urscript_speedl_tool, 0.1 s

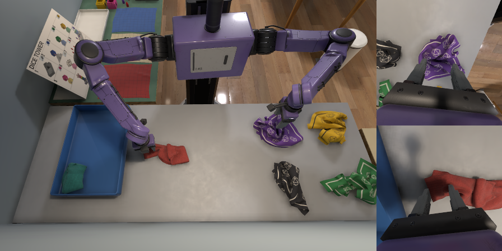R -209 938 305, 0 100 0, 98 0 21, 46. L 407 825 408, 0 100 0, 5 0 100, 61. Base. Camera 1757, -1 91 42, 100 1 0

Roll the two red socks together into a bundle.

speedl(in_tool([-0.007, 0.002, 0.042, 0.00, 0.00, 0.00]), a=5) # right
rq_move(132) # right
speedl(in_tool([0.000, 0.000, 0.000, 0.00, 0.00, 0.00]), a=5) # left
rq_move(90) # left
set_base([0.000, 0.000, 0.00])
